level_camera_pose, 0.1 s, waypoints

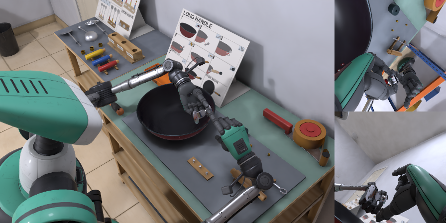R 89 733 712, -43 17 89, -23 -97 7, 71, tips 15 -12 123, 15 105 124, 6 44 74, -10 40 66, -22 39 59. L 77 744 797, 37 -22 -90, -25 -96 13, 12, tips 15 -27 124, 15 -64 125, 7 -45 63, -10 -42 56, -22 -42 51. Base. Camera 952, -5 68 73, 100 8 0
R522683428457517589477403507071t500500500i500500500m500500500r500500500l500500500 L519686449537478410475404513012t500500500i500500500m500500500r500500500l500500500 B500500500

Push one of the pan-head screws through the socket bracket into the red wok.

R522684428460521589475404512070t500503500l501501499 L518686450534481408472404509000t501488497i502511497r501500500
